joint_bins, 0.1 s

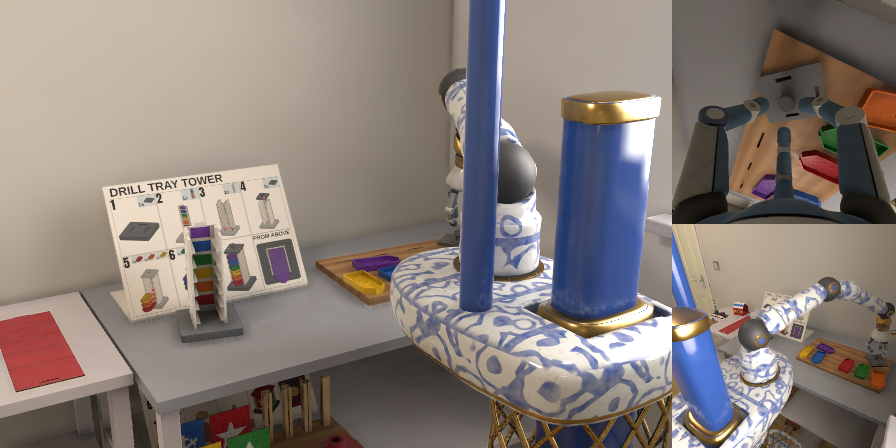R joints 23 67 -25 56 34 53 141, 611 -356 88, 17 -4 -98, -96 20 -17, 39, tips 0 -28 146, 24 14 146, -24 14 146. Torso joints 584. Base. Camera -951 909 688, 83 -47 -29, -50 -87 -2

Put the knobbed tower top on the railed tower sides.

128 131 129 127 129 126 128 71 128 128 128 128 128 128 128 128 128 128 128 128 128
